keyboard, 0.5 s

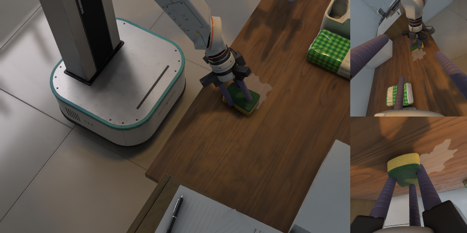R 148 1227 740, 40 87 -27, 14 24 96, 48. L 236 1026 964, -36 39 -85, -75 42 51, 116. Camera 1253, -3 88 48, 100 3 0

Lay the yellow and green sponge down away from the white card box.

R> a8 r25 s19 x2
